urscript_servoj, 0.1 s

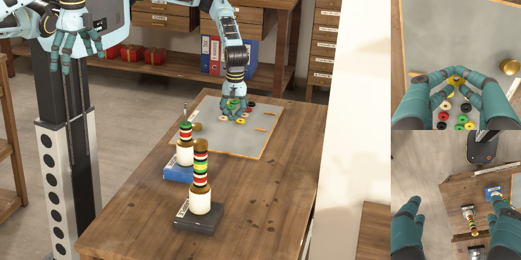R joints 171 82 -138 114 -67 115 123, 343 -378 452, 0 0 -100, 0 100 0, 112, tips 19 -66 131, 19 66 131, -19 66 131, -19 -66 131. L joints 74 48 -102 93 78 -67 71, 473 229 76, 1 -1 -100, -92 -38 0, 0, tips 20 5 128, 19 -7 129, -19 -11 130, -19 13 130. Torso joints 871. Base. Camera 1265 -1345 953, -45 76 -47, 85 52 1
servoj([2.9825, 1.4229, -2.4105, 1.9961, -1.1706, 2.0115, 2.1530]) # right
rq_move(0) # right
set_thumb([0.019, -0.066, 0.131]) # right
set_index([0.019, 0.066, 0.131]) # right
set_middle([-0.019, 0.066, 0.131]) # right
set_ring([-0.019, -0.066, 0.131]) # right
servoj([1.2999, 0.8446, -1.7781, 1.6286, 1.3542, -1.1608, 1.2377]) # left
rq_move(255) # left
set_thumb([0.020, 0.005, 0.128]) # left
set_index([0.019, -0.007, 0.129]) # left
set_middle([-0.019, -0.011, 0.130]) # left
set_ring([-0.019, 0.013, 0.130]) # left
set_torso([0.871])
set_base([0.000, 0.000, 0.0000])

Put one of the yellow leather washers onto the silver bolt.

servoj([2.9815, 1.4221, -2.4109, 1.9952, -1.1708, 2.0101, 2.1523]) # right
servoj([1.3594, 0.7931, -1.7237, 1.7233, 1.3804, -1.2563, 1.3663]) # left
set_thumb([0.019, -0.003, 0.124]) # left
set_index([0.019, 0.009, 0.120]) # left
set_middle([-0.019, 0.009, 0.120]) # left
set_ring([-0.019, -0.007, 0.120]) # left
set_base([0.000, 0.000, -0.0001])
